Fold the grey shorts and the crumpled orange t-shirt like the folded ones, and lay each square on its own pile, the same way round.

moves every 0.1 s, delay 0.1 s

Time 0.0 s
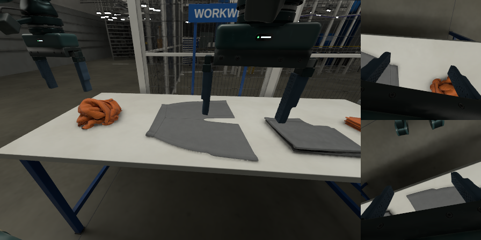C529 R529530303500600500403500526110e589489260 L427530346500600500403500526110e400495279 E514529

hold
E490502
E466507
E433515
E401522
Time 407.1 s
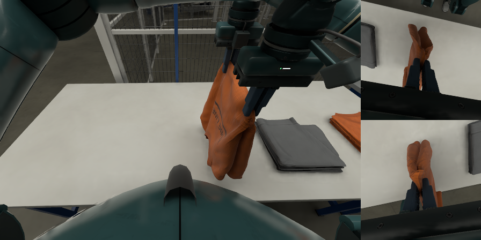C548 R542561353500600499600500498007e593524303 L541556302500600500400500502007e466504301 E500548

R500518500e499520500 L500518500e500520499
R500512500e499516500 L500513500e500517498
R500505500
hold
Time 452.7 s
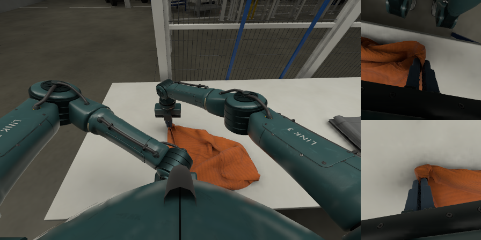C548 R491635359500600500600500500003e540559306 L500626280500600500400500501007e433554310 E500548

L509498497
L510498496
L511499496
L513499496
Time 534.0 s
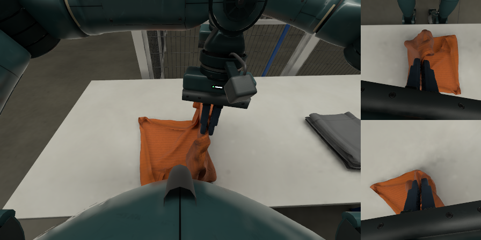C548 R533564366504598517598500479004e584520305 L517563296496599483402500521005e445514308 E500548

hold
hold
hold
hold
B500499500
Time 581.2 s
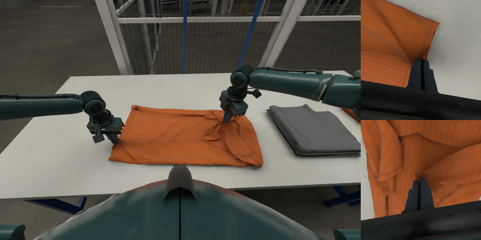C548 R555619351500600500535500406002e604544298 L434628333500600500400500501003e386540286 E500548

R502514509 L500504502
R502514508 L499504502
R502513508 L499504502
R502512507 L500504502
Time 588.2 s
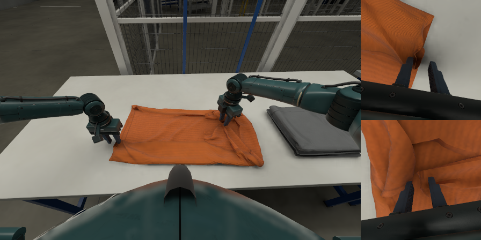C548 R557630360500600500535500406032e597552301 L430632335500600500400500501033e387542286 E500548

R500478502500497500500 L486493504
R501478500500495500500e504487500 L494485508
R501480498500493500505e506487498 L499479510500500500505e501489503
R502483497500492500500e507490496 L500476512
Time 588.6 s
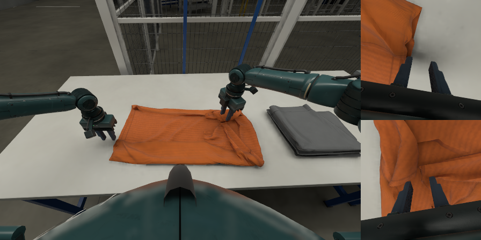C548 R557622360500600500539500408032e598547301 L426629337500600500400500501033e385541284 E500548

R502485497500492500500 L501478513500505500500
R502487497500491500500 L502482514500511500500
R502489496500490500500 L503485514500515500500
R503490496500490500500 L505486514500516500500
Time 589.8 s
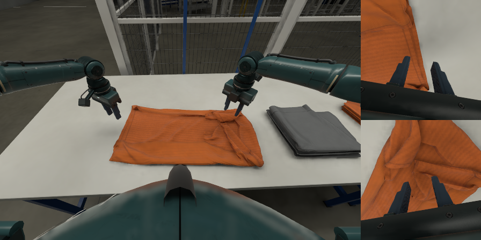C548 R559609355500600501572500431040e605541297 L432610355500600500414500551041e394535293 E500548

R501499497500496500500 L506497509500507500500
R501500498499498500500 L503499504
hold
R500500500500500500500
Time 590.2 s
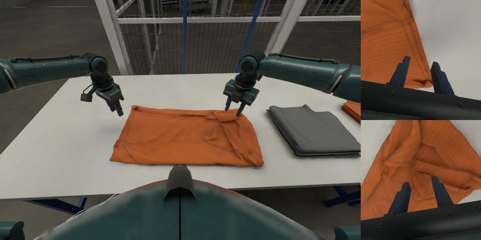C548 R560609354500600500576500435040e606541296 L434609358500600499419501558041e398536296 E500548

hold
R500500500 B504501500
B516504500
B530509499
L499502503500500500500 B537511499
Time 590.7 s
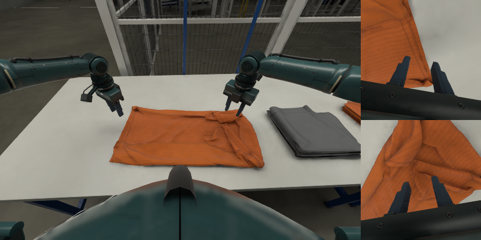C548 R560608355500600501576501435040e606541297 L434609359500600500418500558041e397536297 E500548

B535510500
B522506500
L501498498
hold
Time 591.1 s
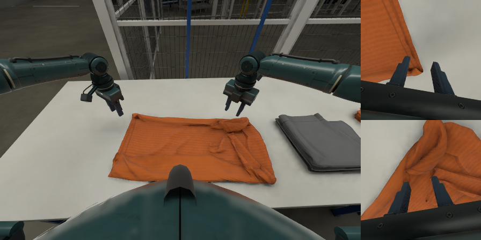C548 R560609354500600500576500435040e606541295 L434610358500600500418500558041e398535295 E500548

hold
hold
hold
hold
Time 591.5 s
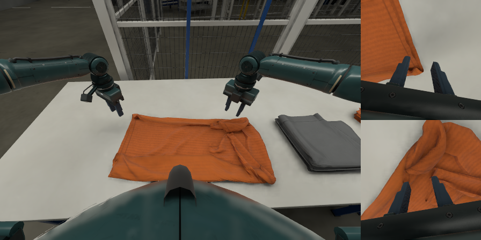C548 R560609354500600500576500435040e606541296 L434609358500600500419500558041e397536296 E500548

hold
R500502499500496500500 L502502505500504500500
R500504499500492500500 L505504510500509500500
R501505498500490500500 L507505512500512500500
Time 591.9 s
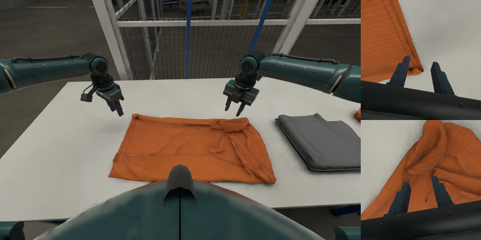C548 R560609354500600500577500437040e606541296 L435610359500600500420500560041e398536297 E500548

R501505498500489500500 L507505513500513500500
R500505498500488500500 L507505513500514500500
R500506498500487500500 L507506513500515500500
R500507498500485500500 L507507512500516500500
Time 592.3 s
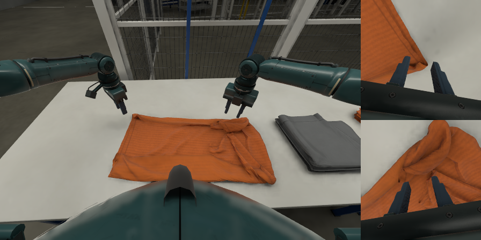C548 R560611353500600500587500451040e606543296 L438612365500600500433500574041e404538301 E500548

R500507498501484499500 L507507512500517500500
R500507498501484499500 L507507510501518500500
R501507498500485500500 L506507508501518500500
R501506499500486500500 L505507507500517500500
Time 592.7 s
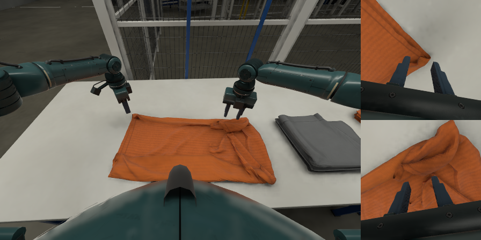C548 R560614353500600500595500470040e607544296 L441615369500600499452501588041e410542304 E500548

R500506500500487500500 L505507506500516500500e511503506
R500506500500488500500e499499501 L505505505500514500500
R500505499500489500500 L504504503500513500500
R500504499500491500500 L503504502500512500500
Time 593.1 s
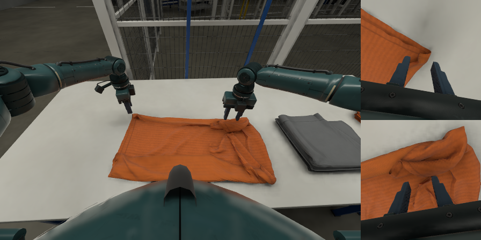C548 R560617352500600500600500491040e607545295 L443618372500600500475500597041e414543306 E500548

R499504499500492500500 L502504501500510500500
R500502500500495500500 L501503500500506500500
R500501500
hold
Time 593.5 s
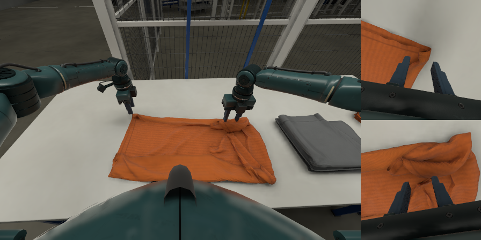C548 R560618352500600500600500505040e606545296 L444619373500600500493500600041e416545306 E500548

hold
R498504500500499500500 L501504502500500500503
R496509501 L502509504500501500500
R496513501500498500500 L502513505500503500500
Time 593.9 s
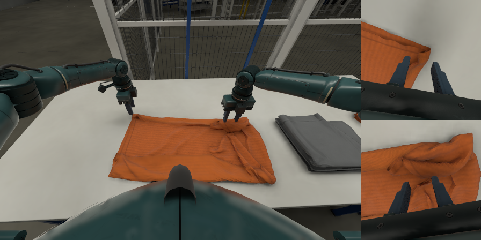C548 R559620352500600500600500506040e606546296 L444621373500600500493500600044e416545307 E500548

R496515500500497500500 L502514505500503500500
R497516500500497500500 L502516503500502500500
R499517500 L501516502501502500500
R500516500 L500515500
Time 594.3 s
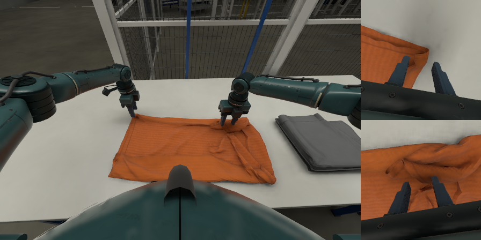C548 R558626352500600500600500509040e604549297 L445627375500600500497500600044e421550308 E500548

R500515500 L500513500
R500514501 L501512500
R500512500 L500510500
R500506500 L500505500
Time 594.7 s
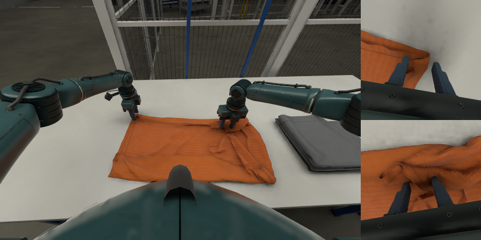C548 R558632352500600500600500509040e603552297 L445632375500600500497500600044e422553308 E500548

hold
R500500500
hold
R500500500
hold
R500500500500500500492 L500500500500500500491
R501500500
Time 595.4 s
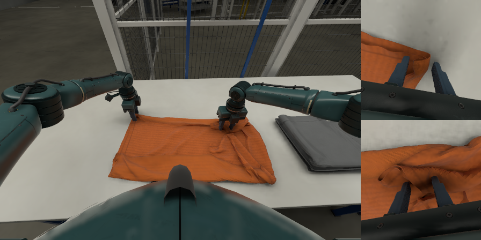C548 R558634352500600500600500509040e602553297 L445634375500600500497500600044e423554308 E500548

R501500500500500500490 L500500500500500500485
R501499500
R501499500500500500493 L500499499500500500490
R502500500 L500499499500500500490
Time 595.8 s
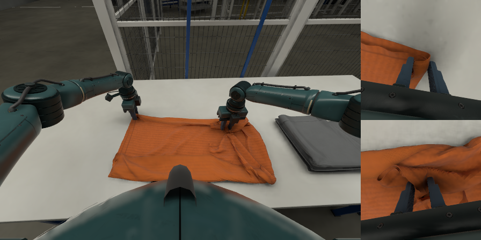C548 R558634352500600500600500509025e603553297 L445634375500600500497500600028e423554308 E500548

R502500500500500500493 L499500500500500500492
L500500500
R501499500500500500496 L500500499500500500496
R502499500
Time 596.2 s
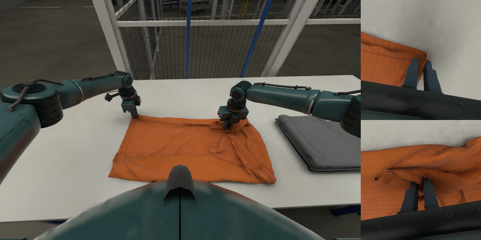C548 R559634352500600500600500509012e603553297 L445634375500600500497500600012e422554307 E500548

R502500500500500500495 L500499499500500500495
R501500500
hold
hold
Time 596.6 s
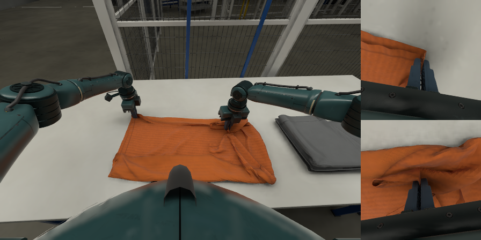C548 R560633352500600500600500509003e603553297 L445633374500600500497500600004e422554307 E500548

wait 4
R500496500 L500498500
R500492500 L500495500
R500489501e502491500 L499493500
R500489500 L500493500
R501488500 L500492499e498492502
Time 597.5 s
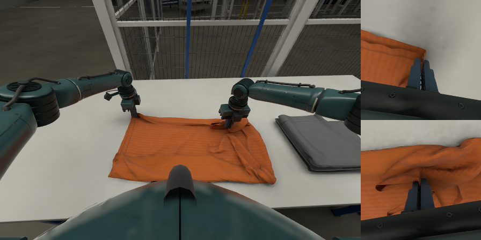C548 R560630352500600500600500509003e604551297 L445631374500600500497500600004e421553307 E500548

R501486500 L499492499
R501485501500499500500 L499492499
R501484501500498500500 L499492499
R501484501500498500500 L499493498
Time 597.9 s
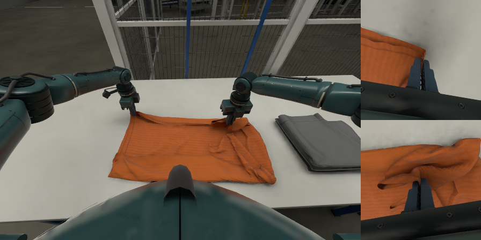C548 R560624352500600500600500510003e605548296 L445628374500600501498500600004e419550307 E500548

R500484501500498500500 L500493497
R501485501500498500500 L500494497
R501486501500498500500 L499494496
R501488501500498500500 L499495496
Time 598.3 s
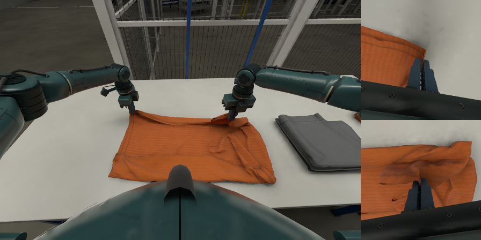C548 R560617353500600500599500513003e606545296 L445625373500600501498499600004e417548307 E500548

R501488501500498500500 L500496497499500500500
R501489501500498500500 L500497497
R501491501 L500497497
R501495501
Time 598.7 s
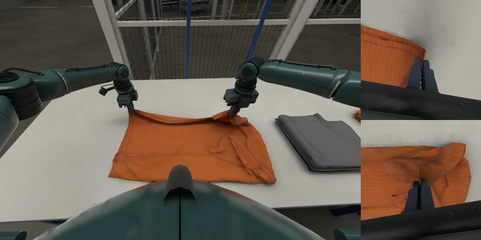C548 R561612353500600500599500516003e607543295 L445623371500600500498500600004e415546306 E500548

hold
hold
hold
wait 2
R500495501500499500500 L500498499
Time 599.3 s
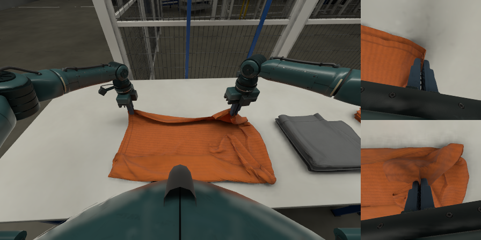C548 R561611354500600500599500516003e607543295 L444623371500600500497500600004e415546306 E500548

R500489502500498500500 L499495497
R500487502 L499494496
R500487502500499500500 L499494496
R500487502500498500500e500491501 L499495496
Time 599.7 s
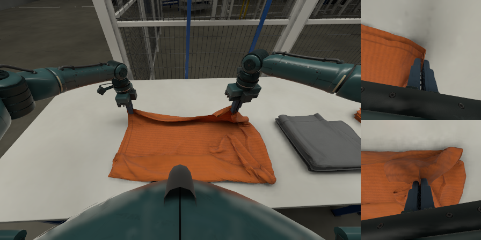C548 R561607354500600500598500518003e607541296 L444621370500600500497500600004e413545305 E500548

R501486501500498500500 L499495495
R501486501500498500500 L499495494
R501485501500498500500 L498495494
R500484501500498500500 L498495494
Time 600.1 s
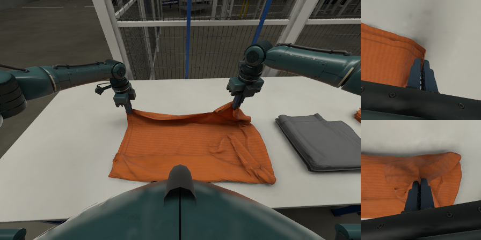C548 R561600355500600500598500521003e607538295 L444619367500600500497500600004e410543304 E500548

R500484500500498500500 L499495494
R501482499500497499500 L499495493
R501480497500495499500 L499495492
R500479495500494500500 L499495490
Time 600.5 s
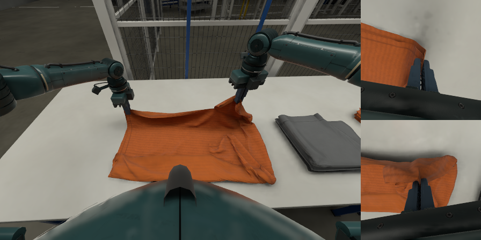C548 R562594355500600500597500524003e607535295 L443617365500600500498500600004e407542302 E500548

R500480493500494500500 L498495489
R501487491500495500500 L499497490
R501495489499495500500 L499499490
R500501486499495500500e508498493 L499501490e493495496
